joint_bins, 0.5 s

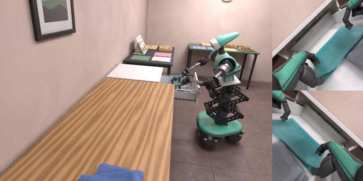R joints 58 54 -70 114 15 -51 62, 560 -137 651, 19 5 -98, 95 22 20, 47, tips 15 16 124, 24 78 125, 6 77 125, -10 40 66, -21 39 60. L joints 68 50 -81 112 15 -53 66, 560 104 649, 19 -4 -98, -95 26 -19, 47, tips 15 -16 125, 24 -77 125, 6 -78 125, -10 -40 66, -21 -39 59. Torso joints 123. Base. Camera 628 2297 1540, 16 -91 -39, -98 -19 3

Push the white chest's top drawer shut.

128 129 128 130 128 127 128 124 128 128 128 128 128 128 128 128 128 128 128 128 128 128 128 128 129 128 129 129 128 128 124 128 128 128 128 128 128 128 128 128 128 128 128 128 128 128 128 128 128 128
